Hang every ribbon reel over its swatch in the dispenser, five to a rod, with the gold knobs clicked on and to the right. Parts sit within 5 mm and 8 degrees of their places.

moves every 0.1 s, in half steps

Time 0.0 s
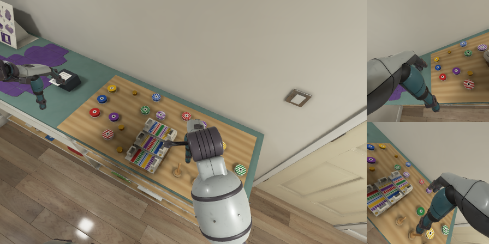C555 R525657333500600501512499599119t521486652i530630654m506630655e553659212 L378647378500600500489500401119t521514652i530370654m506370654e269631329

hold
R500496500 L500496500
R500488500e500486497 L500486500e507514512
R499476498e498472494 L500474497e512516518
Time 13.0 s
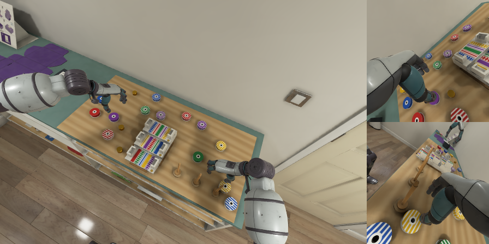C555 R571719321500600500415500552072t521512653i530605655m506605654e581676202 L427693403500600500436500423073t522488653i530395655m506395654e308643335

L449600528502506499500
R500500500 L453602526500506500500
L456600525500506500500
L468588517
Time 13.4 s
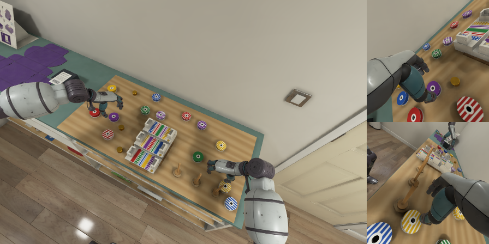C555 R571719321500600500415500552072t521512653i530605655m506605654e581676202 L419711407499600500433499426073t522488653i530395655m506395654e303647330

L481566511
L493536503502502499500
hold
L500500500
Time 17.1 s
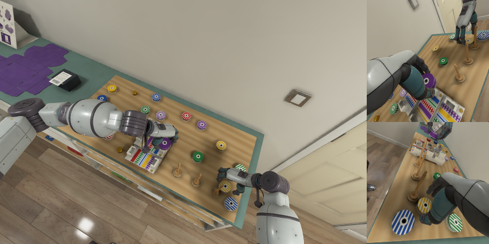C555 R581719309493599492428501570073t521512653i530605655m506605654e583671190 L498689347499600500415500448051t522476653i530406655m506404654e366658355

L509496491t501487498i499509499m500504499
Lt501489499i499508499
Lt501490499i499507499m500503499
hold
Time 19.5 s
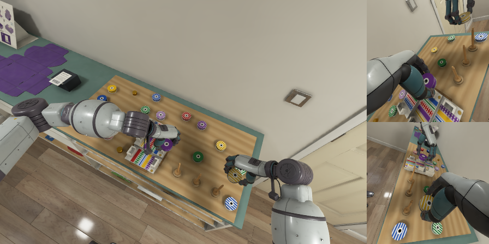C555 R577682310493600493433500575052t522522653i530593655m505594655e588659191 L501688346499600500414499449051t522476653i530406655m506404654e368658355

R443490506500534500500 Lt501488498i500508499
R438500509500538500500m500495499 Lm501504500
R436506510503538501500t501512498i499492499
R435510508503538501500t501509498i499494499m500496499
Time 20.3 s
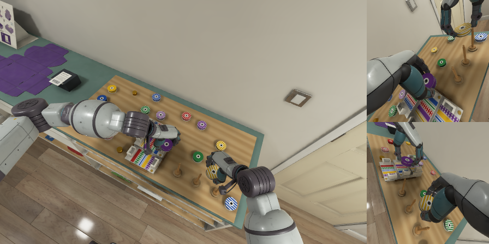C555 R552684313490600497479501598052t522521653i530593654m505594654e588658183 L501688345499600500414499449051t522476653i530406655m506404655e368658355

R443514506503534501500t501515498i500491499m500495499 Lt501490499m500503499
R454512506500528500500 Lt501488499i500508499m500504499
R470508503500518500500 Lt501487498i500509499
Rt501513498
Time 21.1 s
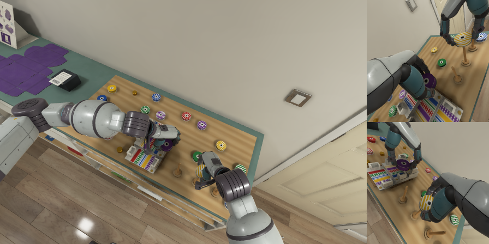C555 R543686315490599500500500600051t522522653i530593655m505594654e586662185 L501688345499600500414499449051t522477653i529406655m506404654e368658355

R498516501t500511499
R497530499t500510499i500494499 Lt501487498i500508499m500504499
R499544498 Lt501486498i500509499
R502550499t500509499 Lt501487498
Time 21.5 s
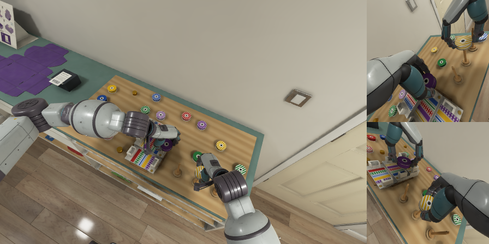C555 R542690315490599500499500600052t522521653i530593655m506594654e586664183 L501688346499600500414499449051t522477653i530406655m506404654e368658355

R500570500m500497500 Lt501488498i500508499
R500588500
R499602498e485526483 Lt500489498
R500602500i500495499e484526485 Li499507499m501503500
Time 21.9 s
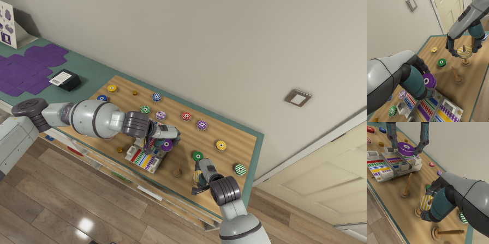C555 R542705315490599500499500600052t522521653i530593655m506594655e583669180 L501688345499600500414499449051t522476653i530406655m506404654e368658355

R500586500
R500564500t501508499
R499534498
Rt501509499
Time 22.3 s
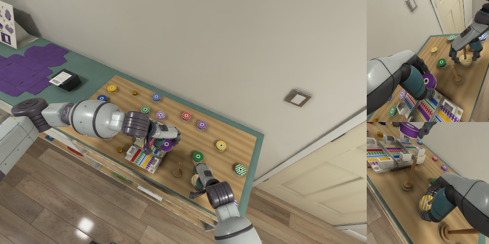C555 R542721315489599500499500600052t522521653i530593654m506594655e581673179 L501688345499600500414499449051t522476653i529406655m506404655e368657355

Rt501510499
R500502500m500496499
Ri499494500
hold
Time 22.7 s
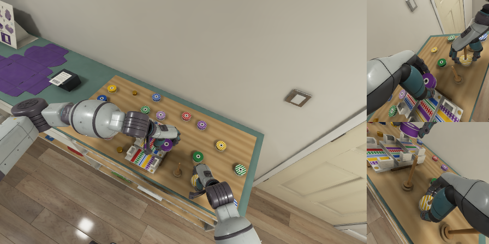C555 R542721315490599500500500600052t522521653i530593655m505594655e581673179 L501688345499600500414499449051t522476653i529406655m506404655e368657355

Rt500508499i500496499m500497499
R500504500t500503500i500499500m500499500
Rt500499500i500500499m500501500
R500504500i500501500
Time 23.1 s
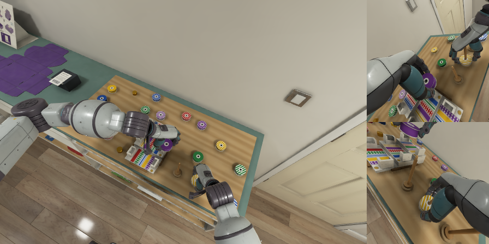C555 R542721315490599500500500600053t522520654i530594655m505594655e581673179 L501688345499600500414499449051t522476653i529406655m506404655e368657355

R500502500t500499500i500501500m500501500
R500484500i500502500m500501500
R500460500t500497500i500503500m500503500
R501428502t500494500i500507500m500507500
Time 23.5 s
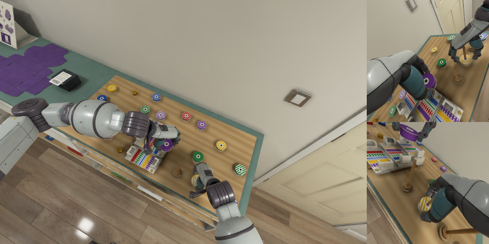C555 R542717315490599500500500600058t522518654i530596654m505597655e581672179 L501688346499600500414499449051t522476653i529406655m506404655e368657355

R501406502t500492500i500509500m500509500
R501388502 L500500500
R503390503
R516406506
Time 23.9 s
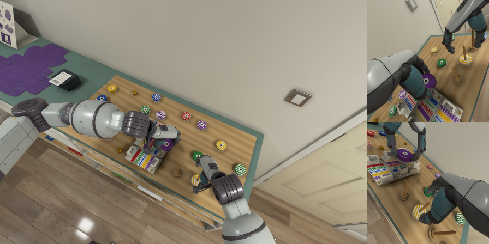C555 R543698315490599501500499600073t522511654i530604655m505604655e585665182 L501688345499600500414499449051t522476653i529406655m506404655e368657355

R533432514 L504500498
R560466525499502498500 L516496488
R583490537499504498500 L535494475500502500500t502489499m500504499
R601508542498506496500 L558490458500506500500
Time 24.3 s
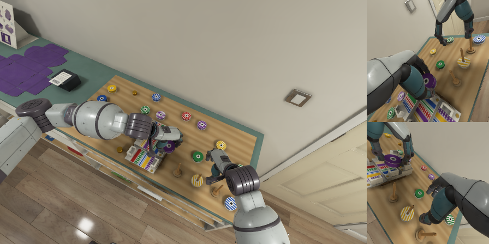C555 R555689320491600500501500600073t522511654i530604654m505605655e586663186 L505688342499600500413499450051t522477653i529406655m506404655e372658355

R609516545500504496500 L574490446500508500500
R609520545500504496500 L583490437502508499500e595498500
R609522545500504496500 L584494435502508499500
R609522544502506495500 L584496435502508499500t500490498m500503499
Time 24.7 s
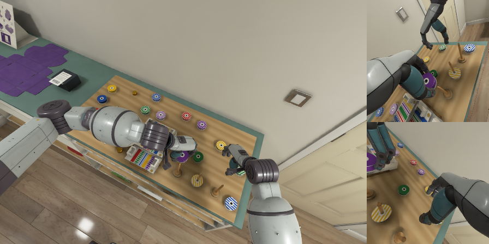C555 R578693329493600499504501600073t522511654i530604654m505605655e586664192 L521686330499600500411500455051t523477653i529406655m506404654e390658355

R607524545502506495500 L584498435500510500500i500506499
R606526544501504493500 L583502437500510500500e593500481
R607526545501504493500 L580506439500508500500t501489498i500507499e586498480
R607526545501504493500 L565508450499506498500t501486498i500509499m500504499e569500482
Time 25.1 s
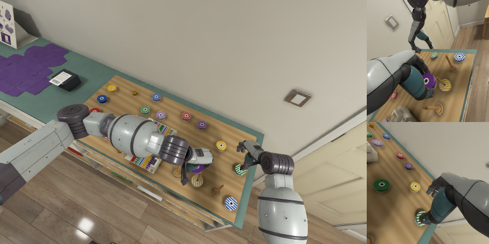C555 R597697337496600500507500600073t522511654i530604654m505605655e585667201 L536686319499600501408499460051t522477653i530406655m506404654e409658351

R607526545500506496500 L547508463499504498500t501485498i500510499m500505499
R604524544500506496500 L525506482t501484498
R600522544501504493500 Lt501485498
R586520538501504493500 Lt501487498
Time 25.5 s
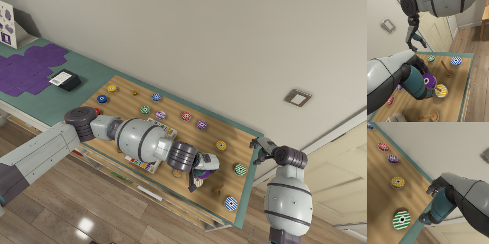C555 R618702346497600500510500600073t522511654i530604654m505605655e584667215 L543688314499600500408499462051t522476653i530406655m506404654e416659349

R564516528 Lt500489498i500508499m500504499
R535510515 Lt500490499i500507499
R513504505 Lt500491499m500503500
Li499506499
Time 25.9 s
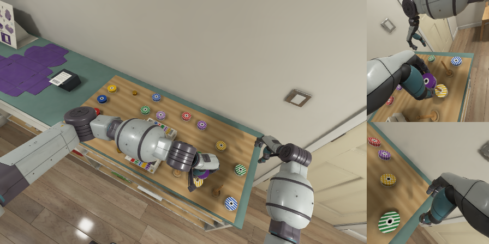C555 R627704350499600500511500599073t522511654i530604654m505605655e583667221 L543688314499600500408500462051t522477653i530406655m506404654e416659349

hold
hold
L500518500t501492499
L501536502
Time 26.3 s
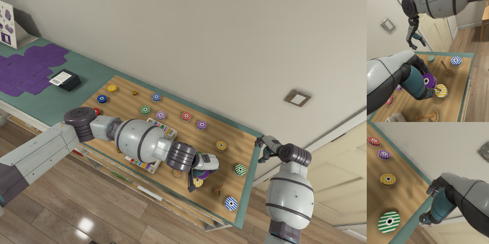C555 R627704350500600501511500599073t522511654i530604654m505605655e583667221 L543690314499600500408499462051t522477653i529406655m505404655e415659349

L500554500i500505499
L499562503
L500586500e483540488
L500602500t500490498i500506499m501503499e482546484
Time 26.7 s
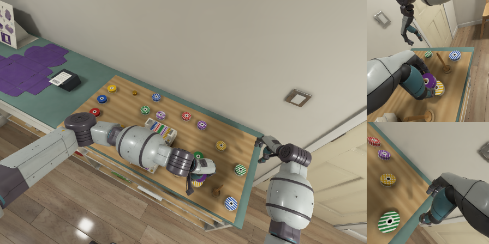C555 R627704350500600500511500599073t522511654i530604654m505605655e583667221 L543704314499600500408499462051t522477653i530406654m505404655e413666347

L499596498t500489498i500507499e484546483
L500574500e487536486
L500540500t500487498i500509499m500504499
Lt501485498m500505499
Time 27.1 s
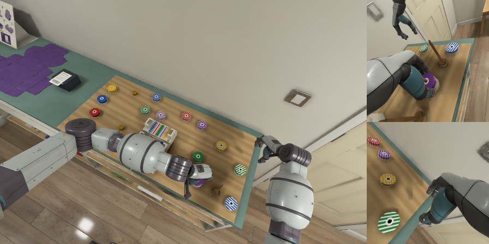C555 R627704350500600500511500599073t522511654i530604654m505605655e583667221 L542717314499600500408499462051t522476653i530406654m506404654e411673344

Li499510499
hold
Lt501487498i499509499
L500500500t500493499i500505499m500502499
L500502500t500499500i501500500m501500500
